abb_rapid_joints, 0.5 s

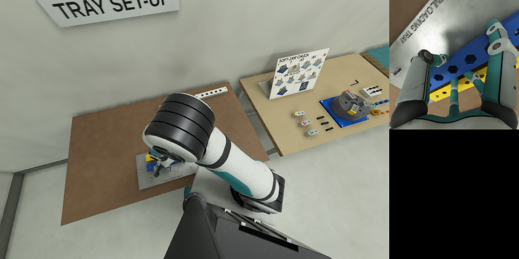R joints -85 40 123 0 17 51, 94 411 38, 0 0 -100, 83 56 0, 43, tips 0 -30 146, 90 -32 144, 16 24 146, -17 24 146, -92 -32 143. Torso joints 803. Base. Head 18 66. Camera -4 208 875, 39 12 -91, 30 -95 0
MoveAbsJ [-85.2,39.7,123.4,-0.3,17.0,51.4], vmax, fine, tool0;
g_MoveTo 42.6;
Set_thumb [0.0,-29.6,146.3];
Set_index [90.0,-31.5,144.1];
Set_middle [16.5,24.1,145.7];
Set_ring [-16.7,23.9,146.2];
Set_little [-91.9,-32.3,143.4];
Set_torso [802.6];
Set_base [0.0,0.0,0.0];
Set_head [17.6,65.7];

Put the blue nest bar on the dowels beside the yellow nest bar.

MoveAbsJ [-85.3,41.4,122.7,-0.2,15.8,51.3], vmax, fine, tool0;
g_MoveTo 28.3;
Set_thumb [0.0,-22.6,143.3];
Set_index [90.0,-30.5,144.1];
Set_middle [16.5,18.1,143.7];
Set_ring [-15.8,17.9,144.2];
Set_little [-90.9,-31.3,143.5];
Set_base [0.1,0.1,0.0];
